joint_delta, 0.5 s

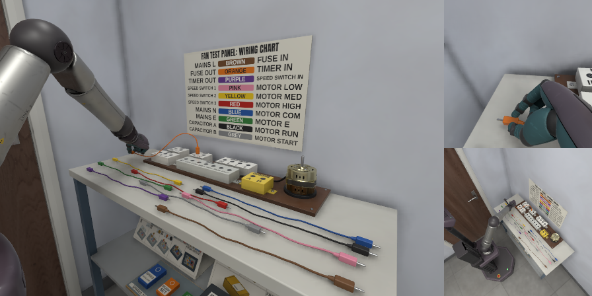R joints -8 38 22 91 78 4 -39, 625 348 44, 3 69 -72, 100 -4 0, 0, tips 15 35 125, 17 57 126, 6 44 66, -10 40 58, -21 40 53. Torso joints 535. Base. Camera 106 -543 302, 77 59 -25, 60 -80 0

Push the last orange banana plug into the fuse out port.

R451488432496480526548499t502515495i502485494m500501496r499502498l500501499 B500500500
